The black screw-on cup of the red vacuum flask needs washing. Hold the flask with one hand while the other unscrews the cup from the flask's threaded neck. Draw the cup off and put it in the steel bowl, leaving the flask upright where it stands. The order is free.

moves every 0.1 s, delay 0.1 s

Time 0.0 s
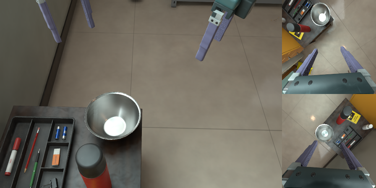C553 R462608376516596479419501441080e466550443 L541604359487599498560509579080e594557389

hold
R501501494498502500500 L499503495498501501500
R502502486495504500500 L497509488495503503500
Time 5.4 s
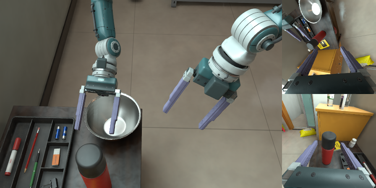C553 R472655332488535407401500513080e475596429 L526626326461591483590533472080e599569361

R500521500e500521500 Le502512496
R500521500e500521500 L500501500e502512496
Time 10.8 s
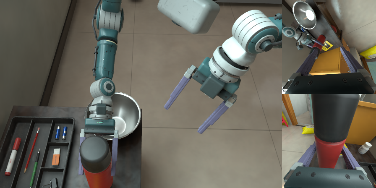C553 R476671310502537407400493496073e480627416 L526627326461591484572519433080e600582355

R521492497503485507500 L499500499481545492500
R521492498503484507500 L499500500481545492500
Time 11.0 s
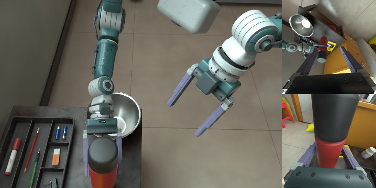C553 R482670309512541410403488481073e480627416 L526627326461591484539500408080e601581355

R521492499503484507500 L499500499481545492500
R522491499502484507500 L500500499481545492500
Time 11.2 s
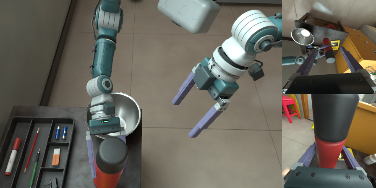C553 R485669309519543412405484472073e478627415 L526627326461591484515489402080e601580355

R523492500502484506500 L500500499480545492500
R523493502502484506500 L500499499480546492500e503491499
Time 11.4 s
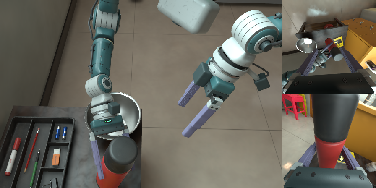C553 R490668309527546415410481461073e476626414 L526627326461591484481475405080e601579355

R522492503501484506500 L499499499481546492500
R523492504500483506500 L500500499481546491500
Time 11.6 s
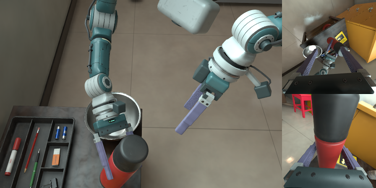C553 R495666310535549420416477450073e473625412 L526627326461591484449464422080e601577354

R522493505500483505500e483495491 L499500500481545492500
R523493507500483505500e484494490 L499500500480546492500
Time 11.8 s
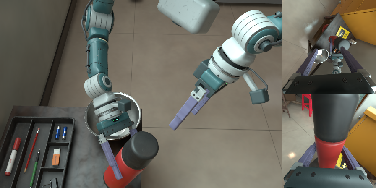C553 R500665311543550425424474440073e470624411 L526627326461591484425459448080e601576354

R522493508499483505500 L500500499480546492500
R522493508498483504500 L500500499481544492500
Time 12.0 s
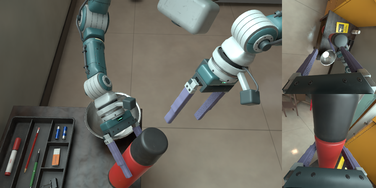C553 R507664314552552432436471429073e467623409 L526627326461591484409460492080e602575354

R521494508498484504500 L500499499482543492500
R518494508499486503500 L500499499484537493500
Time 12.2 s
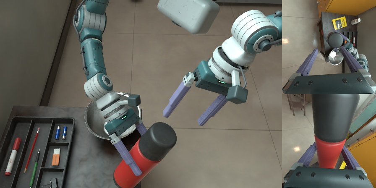C553 R510663315557552437444469423073e466622407 L526627326462591484408464518080e602575354

R515494507499489502500 L500500499487531495500
R512495505499491502500 L500500499490524496500
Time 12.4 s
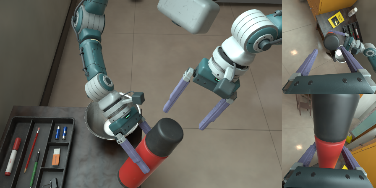C553 R514662317562553442451468419073e465622405 L526627326461591484414471542080e602574354

R508496503498494501500 L500500499493516497500
R503497501499497501500 L499500499496509498500
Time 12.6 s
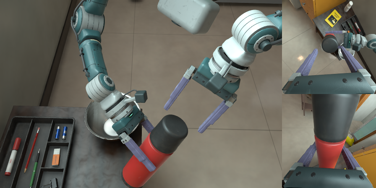C553 R516662318564553444455467417073e465622404 L526627326461591484420476554080e602574354

R500499501 L499500500
hold
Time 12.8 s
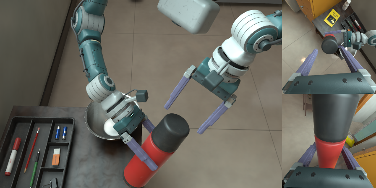C553 R516662318564553445456467416073e465622404 L526627326462591484421477557080e602574354

R499498499499500500500
hold
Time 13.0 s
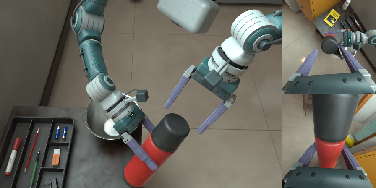C553 R516662318565553445456467417073e465622404 L526627326462591484421477557080e602574354

hold
hold
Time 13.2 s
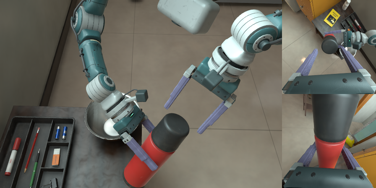C553 R516662318565553445456467417073e465622404 L526627326462591484421477557080e602574354

hold
hold
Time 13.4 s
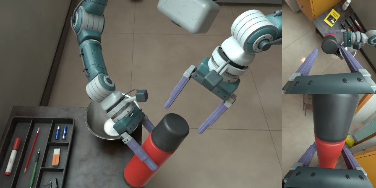C553 R516662318565553445456467417073e465622404 L526627326462591484421477557080e602574354

R499498498
hold
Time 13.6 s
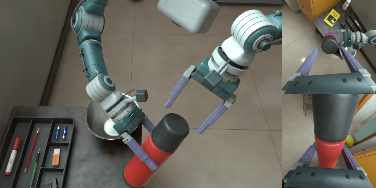C553 R516662318565553445456467417073e465622404 L526627326462591484421477557080e602574354

hold
hold
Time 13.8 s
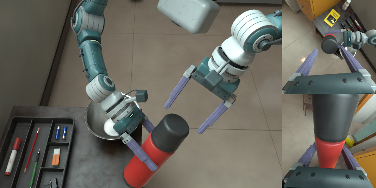C553 R516662318565553445456467417073e465622404 L526627326462591484421477557080e602574354

L496509498
L491520497
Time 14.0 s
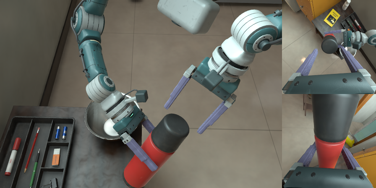C553 R516662318565553445456467417073e465622404 L526628326462591484421477557080e601575354

L488527496
L487527495
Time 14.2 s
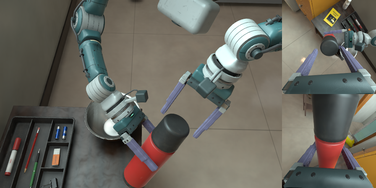C553 R516662318565553445456467417073e465622404 L522636325462591484421477557080e598578354

L489524495500500500500
L491520496
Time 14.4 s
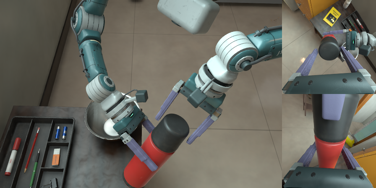C553 R516662318565553445456467417073e465622404 L521640325462591484421477557080e595581354

L493515496
L495511497
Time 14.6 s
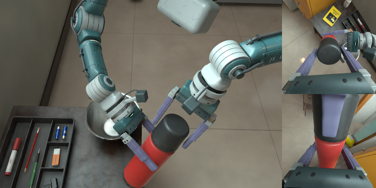C553 R516662318565553445456467417073e465622404 L519643324462591485421477557080e593583354

L498506498
hold
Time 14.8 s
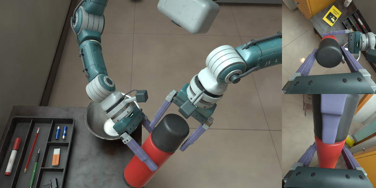C553 R516662318565553445456467417073e465622404 L518645324462591484421477557080e592583354

hold
hold
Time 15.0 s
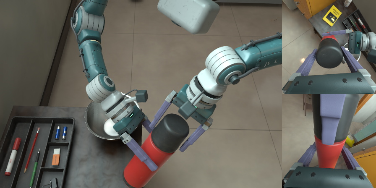C553 R516662318565553445456467417073e465622404 L519645324462591484421477557080e592583354

hold
hold
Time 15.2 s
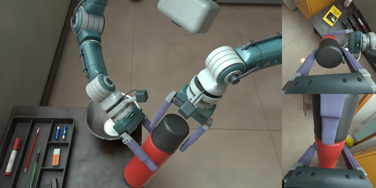C553 R516662318565553445456467417073e465622404 L519645324462591484421477557080e592583354

L499499499
L499499498
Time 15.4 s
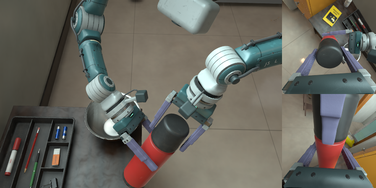C553 R516662318565553445456467417073e465622404 L518645324462591484421477557080e592583354

hold
hold
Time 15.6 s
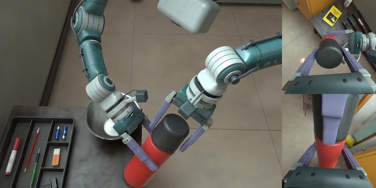C553 R516662318565553445456467417073e465622404 L518645323462591484421477557080e592583354

hold
L500499499500500500480
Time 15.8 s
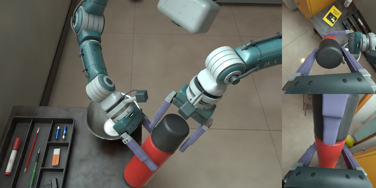C553 R516662318565553445456467417073e465622404 L518645323462591484421477557080e592583354

hold
L500500499
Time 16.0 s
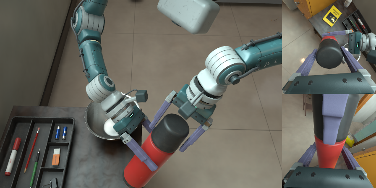C553 R516662318565553445456467417073e465622404 L518645323462591484421477557080e592583354

hold
hold
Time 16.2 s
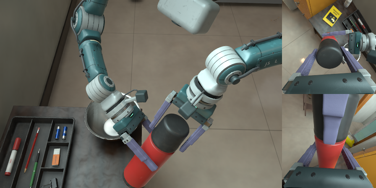C553 R516662318564553445456467417073e465622404 L518645323462591484421476557073e592583354

hold
hold
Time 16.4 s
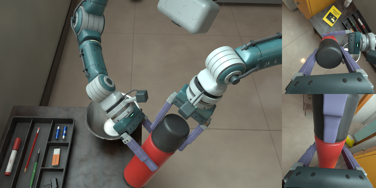C553 R516662318564553445456467417073e465622404 L518645323462591484421477557072e592583354

hold
Re504503501
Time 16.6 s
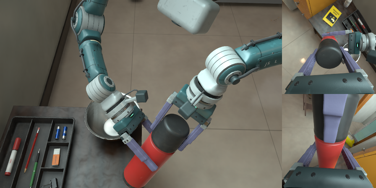C553 R516662318564553445456467417073e465622404 L518645323462591484421476557072e592583354

Re513506503 Le501497499
R500498499e520508504
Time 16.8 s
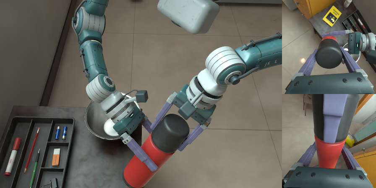C553 R516662318564553445456466417073e468623405 L518645323462591484421476557072e592583354

Re522508504
Re523508503
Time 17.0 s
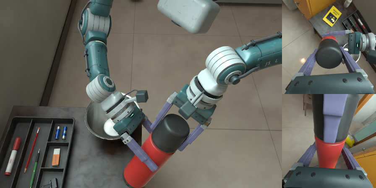C553 R516662318565553445456467417073e472625405 L518645323462591484421477557072e592583354

Re522506503 L500500500501497501500
R499498500499503500500 L500500500505489502500
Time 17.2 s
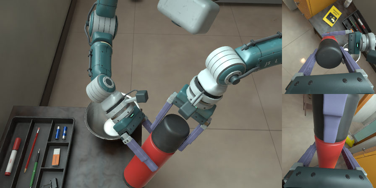C553 R516662318565553445457467416073e477626406 L518645324462591484421476556072e592583354

R498498498497506499500 L500499499510478504500
R497497496495510499500 L499499498514465506500
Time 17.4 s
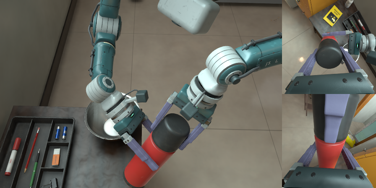C553 R516662318565553445456467416073e478626406 L518645324462591485415472545072e592583354

R497497496494513498500 L499500498518456508500
R498498498494514498500 L501500499521451508500
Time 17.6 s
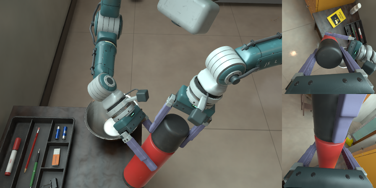C553 R516662317559549435446464424073e481627410 L518645323461591485408461503072e592585355

R498498499494512498500 L501500499521450508500
R497497498495510498500 L500500499520450508500
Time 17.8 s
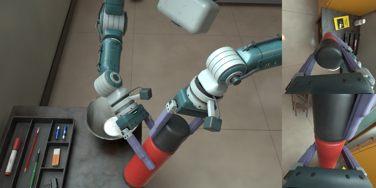C553 R516662317555546430441463428073e484628414 L518645324461591485413458474072e592586355

R497497498495510499500 L500500498521450508500e499504501
R497498498495510499500 L501500498521451508500
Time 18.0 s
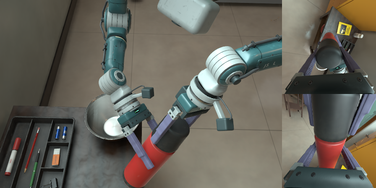C553 R515662317550544425435461434073e487628416 L518645324460591485432460439072e592588356

R498497498494510498500 L502500498521450507500
R497497498494511498500 L501500499521450507500
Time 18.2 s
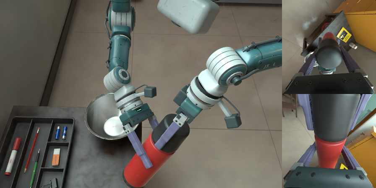C553 R515661316545540420430460441073e490628419 L518645323460590484461468413072e592589356

R497497499495511499500 L501500499521450508500
R497497499495510499500 L501500499522450508500
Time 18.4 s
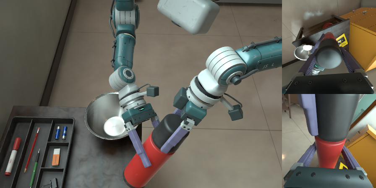C553 R514661316538537415424459449073e494628421 L518645324460590484498482402072e592591357

R497498498495510499500 L502500499521451507500
R497498498494510499500 L501501499522450507500
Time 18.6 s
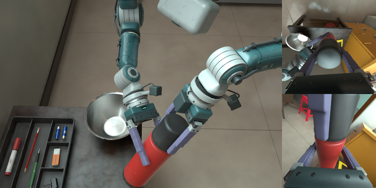C553 R514661316532533411420459456073e496627423 L518645323460590484533498406072e591593358

R497497498494510499500 L501500500522450508500
R498497498495510499500 L501500500522450508500
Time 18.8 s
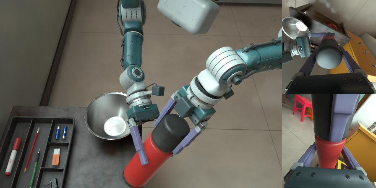C553 R514661316525530408417458464073e498627424 L518645323460590484565515425072e591595359

R498497498495511499500 L501500500522451507500e496505503
R497497498495510499500 L501500500522451508500
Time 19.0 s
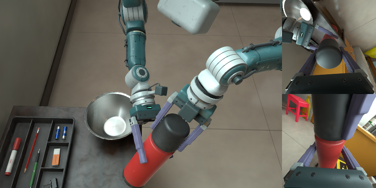C553 R513661316518526405413459472073e498627424 L518645323461591484585529457072e590597360

R497497498495510499500 L500500500521451508500
R497498498495511499500 L500500500522451508500
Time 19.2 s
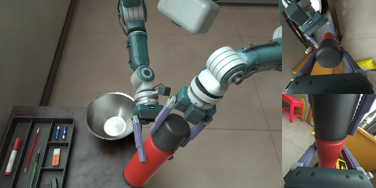C553 R513661315509522403410459482073e497627424 L518645323461591484592540505072e589599361

R497498498495511499500 L500500500522450509500
R497498499495510499500 L500500500521451509500
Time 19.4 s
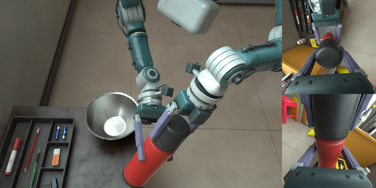C553 R512661315503520402409460489073e496627423 L519645323461591484584542535072e588601362

R497498499495510499500 L499499500521452509500
R497498499495510498500 L499499499521451509500
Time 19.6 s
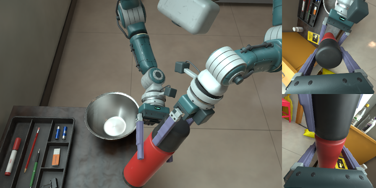C553 R511660315494515401408461500073e497627422 L519645324462591484556536575072e586603364

R498498499495510498500 L499499499521451509500e492507506
R498499499495510498500 L499499499520452509500
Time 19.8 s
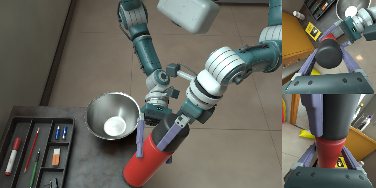C553 R511660315487512402408462508073e498627420 L518645324462591485523525594072e584605365

R498500499495509499500 L499498499519455509500
R497501499497508499500 L499498499515462508500
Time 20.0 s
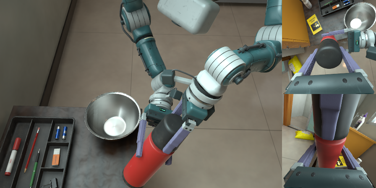C553 R510661315480509402408464515073e500627417 L519645324462591485490512599072e582606367

R498500499498506500500 L499499499511472505500
R499499499498503500500 L500500499506486502500
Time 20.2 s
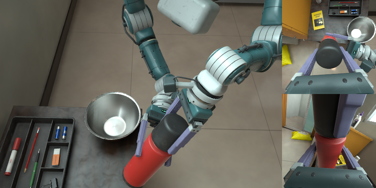C553 R510661315477509403408464519073e502627415 L518645324462591484475506597072e580608368

L500500499502496501500
hold
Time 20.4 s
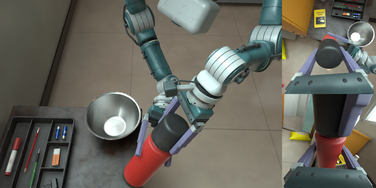C553 R510661315476508403408465520073e502627414 L518645323461591485472504596072e580608368

hold
R499501499500500501500 L501498500
